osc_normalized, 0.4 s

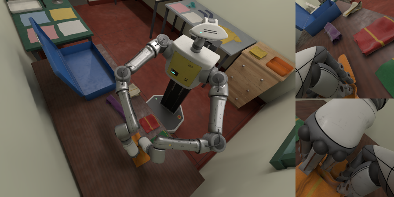R 713 101 812, 0 1 -100, 21 98 1, 0, tips 17 39 135, 27 52 135, 6 51 135, -11 47 60. L 630 120 812, 0 -1 -100, 21 98 -1, 0, tips 16 -39 135, 26 -54 136, 7 -54 135, -11 -46 60. Base. Camera 868 184 1776, -48 -26 -84, -64 75 14

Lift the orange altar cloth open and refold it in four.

[-0.002, 0.005, 0.109, 0.000, 0.000, 0.000, 1.00, 0.000, 0.000, 0.000, 0.005, 0.006, 0.000, 0.000, 0.000, 0.000, 0.000, 0.000, 0.000, -0.004, 0.001, 0.110, 0.000, 0.000, 0.000, 1.00, 0.000, 0.006, 0.006, 0.000, 0.000, 0.000, 0.000, 0.000, 0.000, 0.000, 0.000, 0.000, 0.000, 0.000, 0.000]
